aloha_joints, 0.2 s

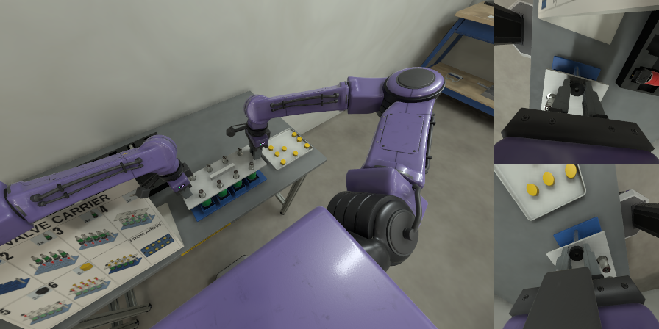R joints 124 65 44 117 -59 -84 171, 444 -293 129, 0 1 -100, -98 20 0, 26. L joints 100 19 73 100 -57 -88 22, 440 -2 129, 0 0 -100, 99 11 0, 26. Torso joints 825. Base. Head -33 56. Camera 111 -40 669, 47 -30 -83, -54 -84 0
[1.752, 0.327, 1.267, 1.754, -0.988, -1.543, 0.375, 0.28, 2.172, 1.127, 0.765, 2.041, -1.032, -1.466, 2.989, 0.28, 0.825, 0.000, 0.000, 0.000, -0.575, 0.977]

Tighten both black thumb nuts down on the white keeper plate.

[1.750, 0.332, 1.266, 1.755, -0.982, -1.553, 0.361, 0.00, 2.177, 1.130, 0.761, 2.049, -1.043, -1.467, 3.009, 0.00, 0.825, 0.000, 0.000, 0.000, -0.574, 0.977]
